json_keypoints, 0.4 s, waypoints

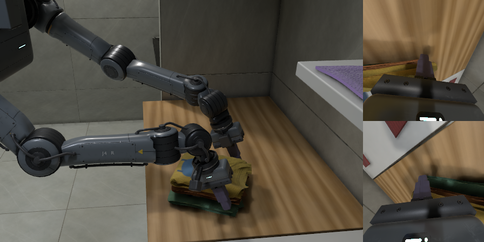R 704 -139 852, 43 -3 -90, -90 10 -43, 0. L 741 72 854, 42 -8 -90, 90 -11 43, 0. Base. Camera 672 -911 1484, -10 89 -45, 99 12 0
{"right": {"points": [653.5, -135.4, 960.3, 713.5, -139.5, 856.0, 695.5, -137.5, 847.5]}, "left": {"points": [690.4, 80.7, 962.0, 750.0, 70.6, 857.8, 732.0, 72.7, 849.2]}, "base": [0.0, 0.0, 0.000]}

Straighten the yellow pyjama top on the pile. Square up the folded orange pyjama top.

{"right": {"points": [651.0, -147.6, 973.9, 711.0, -151.7, 869.6, 693.0, -149.7, 861.1]}, "left": {"points": [689.9, 90.6, 973.7, 749.5, 80.7, 869.6, 731.4, 82.8, 861.0]}, "base": [0.0, 0.0, 0.001]}
